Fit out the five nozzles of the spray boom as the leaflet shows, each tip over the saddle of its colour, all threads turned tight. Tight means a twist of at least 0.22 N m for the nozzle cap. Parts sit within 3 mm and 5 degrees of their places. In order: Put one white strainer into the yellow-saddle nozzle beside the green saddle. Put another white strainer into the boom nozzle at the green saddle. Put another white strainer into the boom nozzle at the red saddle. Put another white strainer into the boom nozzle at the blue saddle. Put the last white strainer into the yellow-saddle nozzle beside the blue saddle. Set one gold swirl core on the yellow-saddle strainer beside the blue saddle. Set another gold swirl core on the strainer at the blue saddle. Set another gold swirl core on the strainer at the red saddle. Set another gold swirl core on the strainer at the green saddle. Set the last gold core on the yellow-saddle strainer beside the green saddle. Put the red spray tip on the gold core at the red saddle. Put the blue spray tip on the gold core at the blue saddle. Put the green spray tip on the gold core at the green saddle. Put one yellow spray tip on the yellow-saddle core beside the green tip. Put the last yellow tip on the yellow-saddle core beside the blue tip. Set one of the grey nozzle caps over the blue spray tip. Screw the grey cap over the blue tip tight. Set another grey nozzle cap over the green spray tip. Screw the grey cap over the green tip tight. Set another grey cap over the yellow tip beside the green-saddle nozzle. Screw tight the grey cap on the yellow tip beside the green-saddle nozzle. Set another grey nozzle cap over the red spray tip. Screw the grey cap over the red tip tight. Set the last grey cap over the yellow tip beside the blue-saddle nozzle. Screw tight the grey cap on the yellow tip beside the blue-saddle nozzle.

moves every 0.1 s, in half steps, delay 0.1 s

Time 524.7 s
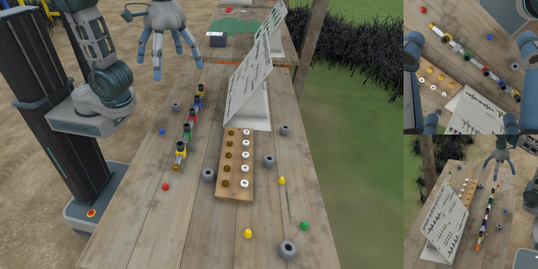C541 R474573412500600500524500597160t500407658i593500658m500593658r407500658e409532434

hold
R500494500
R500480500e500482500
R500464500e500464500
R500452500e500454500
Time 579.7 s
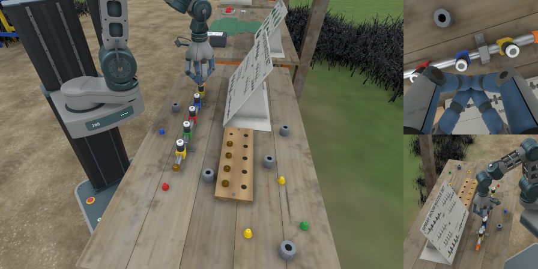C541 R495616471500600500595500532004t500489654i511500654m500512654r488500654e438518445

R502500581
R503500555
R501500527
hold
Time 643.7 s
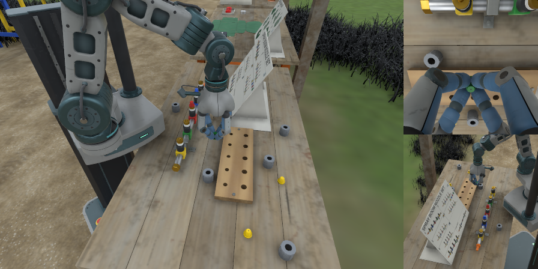C541 R503620391501600500582500558009t500487657i514500656m500515658r486500657e441518373

R431478579
R431478576
R437480570
R452484557
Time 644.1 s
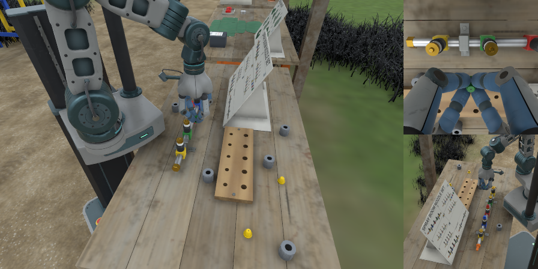C541 R489615406501600500582500558009t500487657i514500656m500515658r486500657e433517372

R468490539
R484494521
hold
hold
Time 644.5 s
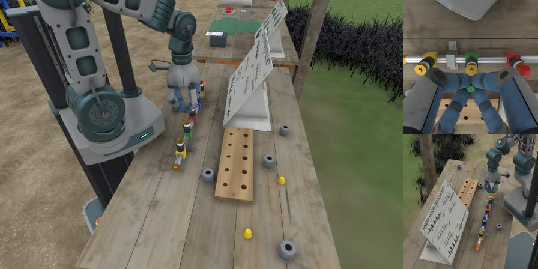C541 R483613413500600500582500558009t500487657i514500656m500515658r486500657e432517372

hold
R500500500
hold
R500500503
hold
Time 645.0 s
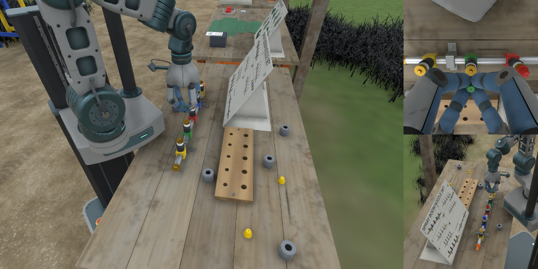C541 R483613413500600500582500558009t500487657i514500656m500515658r486500657e433517372

hold
hold
R501516499
R500534497
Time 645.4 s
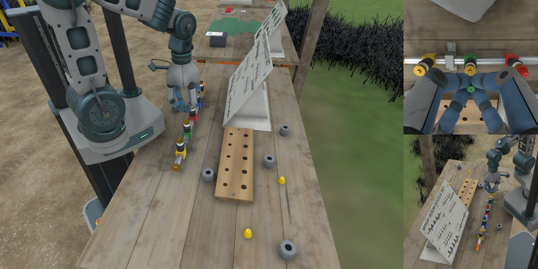C541 R483615413500600500582500558009t500487657i514500656m500515658r486500657e433517372

R499544499
R499544499
R500534500
R500522500
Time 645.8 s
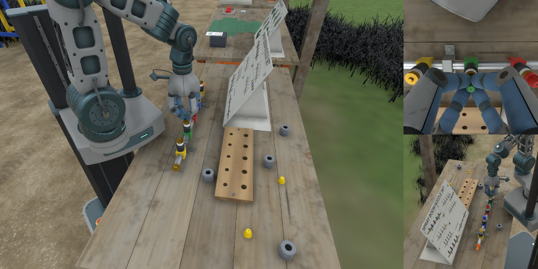C541 R483623413500600500582500558009t500487657i514500656m500515658r486500657e437517375

hold
R500502500
hold
hold
hold
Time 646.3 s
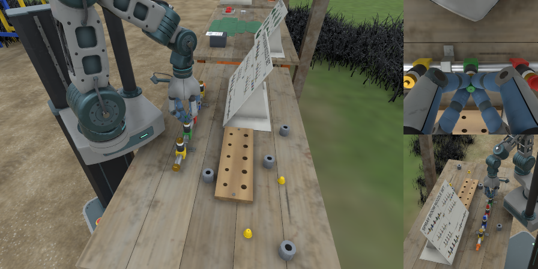C541 R483624413500600500582500558010t500486658i515500657m500515658r485500657e437517376

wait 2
Rt500506497i493500496m500490495r508500496
Rt500502499i497500499m500497499r503500499
Rt500499500i501500500m500501500r499500500
Rt500497500i503500500m500503500r497500500
Rt500495500i505500500m500505500r495500500
Rt500491500i509500500m500508499r491500500
Rt500493500i506500500r494500500
Rt500496500i503500501m500503500r497500500
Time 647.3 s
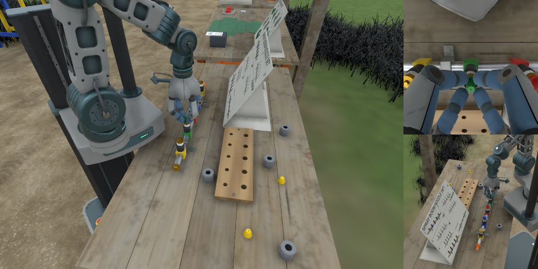C541 R483624413500600500582500558024t500479658i521500657m500521658r478500657e437517376

R500496500
R500482500
R502464496
R511452476
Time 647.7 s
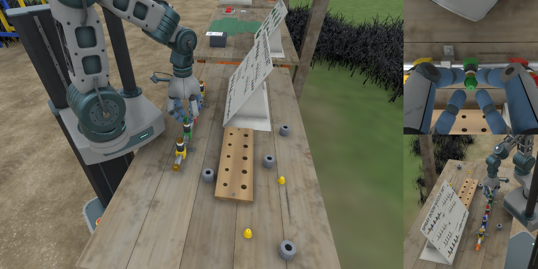C541 R483622413500600500582500558027t500477658i523500658m500523658r477500657e436517374

R523454451
R535476423
R542502408
R545518399
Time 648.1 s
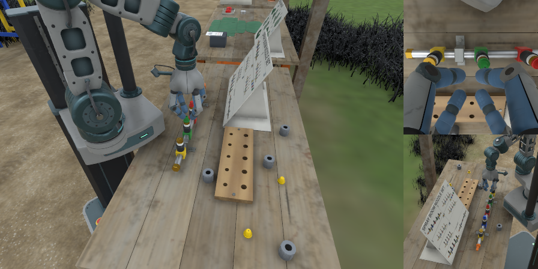C541 R488615402500600500582500558027t500477658i523500658m500523658r477500657e432517371

R545520399
R545520399
R548520400
R548522400
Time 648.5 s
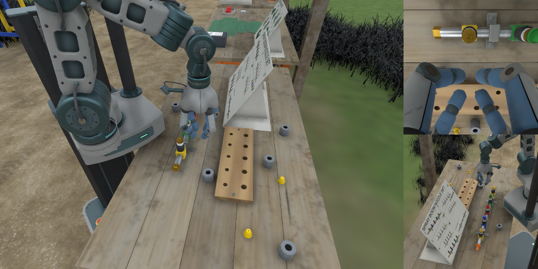C541 R498619381499600501582500558027t500477658i523500658m500523658r477500657e438518369

R545522399e539520474
R545520399
R545520399
R550522401
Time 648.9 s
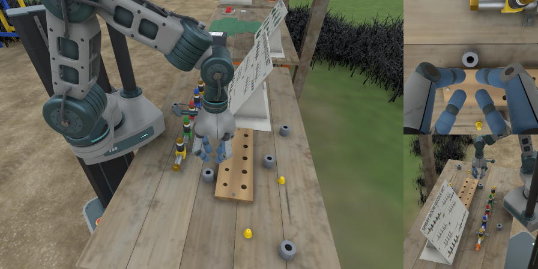C541 R507623360499600501582500558027t500477658i523500658m500523658r477500657e447522364

R550522401
R545520399
R547520401
R547520404
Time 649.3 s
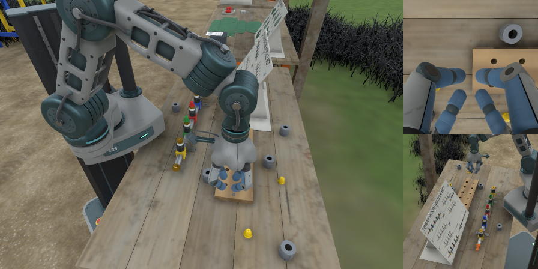C541 R517628339499600501581500558027t500477658i523500658m500523658r477500657e458529355

R542520411
R533514430
R524510453
R515504478
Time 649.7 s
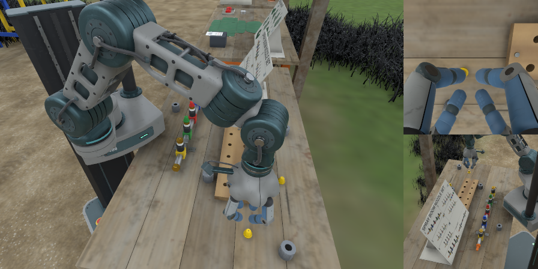C541 R525631322499600501582500558027t500477658i523500658m500523658r477500657e466536348

R506502492
hold
hold
hold
R499518501
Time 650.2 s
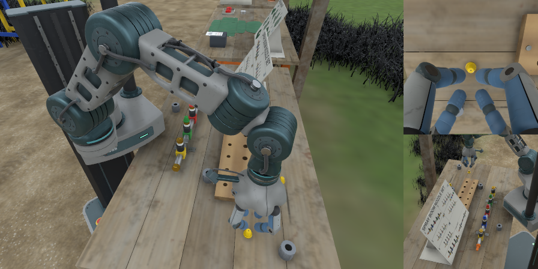C541 R527632320500600500582500558027t500477658i523500658m500523658r477500657e467537348

R500538500
R501558501
R501564501
R499556501
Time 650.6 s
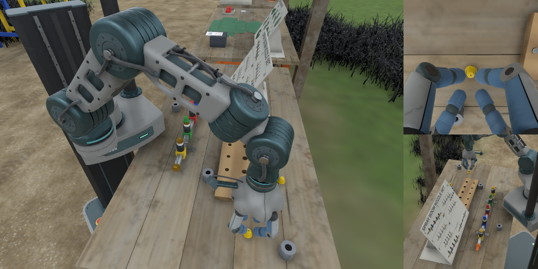C541 R527640321500600500582500558027t500477658i523500658m500523658r477500657e470540346

R500538500
R500518500
R500506500
hold
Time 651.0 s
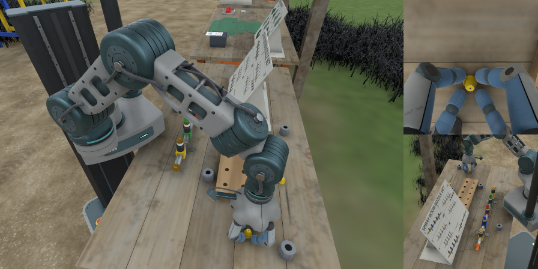C541 R527647321500600500582500558027t500477658i523500658m500523658r477500657e472543346

hold
Rt500505500i494500500m500494500r504500501
hold
Rt500505500i494500500m500494500r505500500
Rt500506500i494500500m500494500r506500500
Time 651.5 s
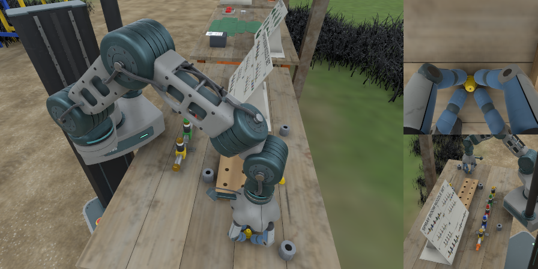C541 R527647321500600500582500558020t500480658i519500658m500519658r479500658e472543346

Rt500505500i494500500m500494500r506500500
Rt500506500i494500500m500494500r506500500
Rt500502499i497500498m500497498r503500498
Rt500505497i493500496m500492496r507500496
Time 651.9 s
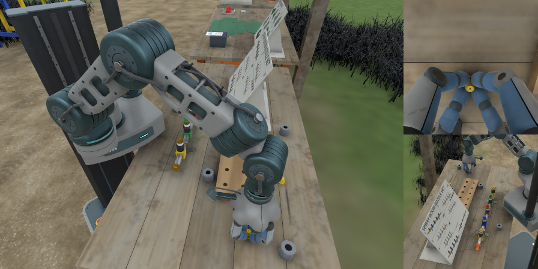C541 R527647321500600500582500558011t500485659i514500659m500515659r484500659e472542346

Rt500508495i488500493m500487493r512500493
Rt500509495i487500493m500486492r513500493
R500492500t500508496
R499478501
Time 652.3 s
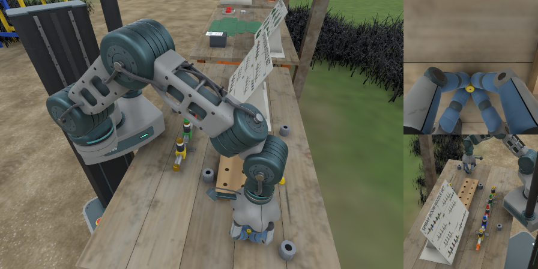C541 R527647321500600500582500558009t500486657i513500658m500514658r485500657e471542346

R493462513m500487493
R479450531
R463448551
R450456569
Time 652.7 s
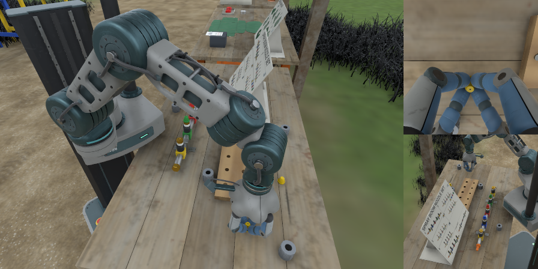C541 R524639325500600500582500558009t500486657i513500658m500514658r485500657e465535350

R444464580
R444468583e434460538
R442468585
R441468583
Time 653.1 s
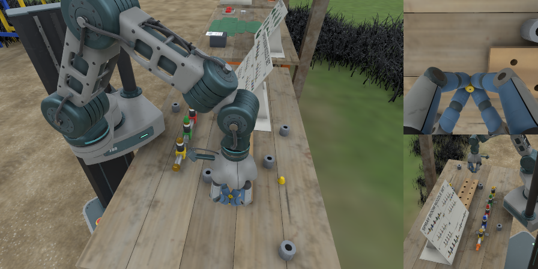C541 R513631341501600499582500558009t500486657i513500658m500514658r485500657e452526358

R442470585
R442470585
R441470583
R442468585
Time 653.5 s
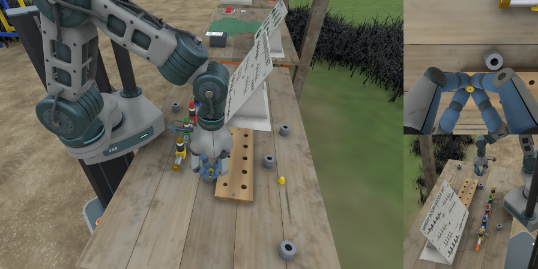C541 R500625358501600499582500558009t500486657i513500658m500514658r485500657e438520365

R444468586
R441470586
R442470582
R445472579
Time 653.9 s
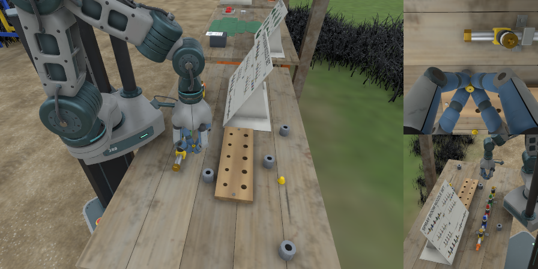C541 R488618375501600499582500558009t500486657i513500658m500514658r485500657e424517367

R454476568
R466482551
R481488532
R492494515
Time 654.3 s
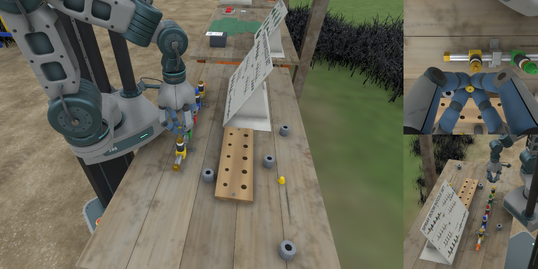C541 R479614387500600499582500558009t500486657i513500658m500514658r485500657e418517365

R498498504
hold
hold
R500518500
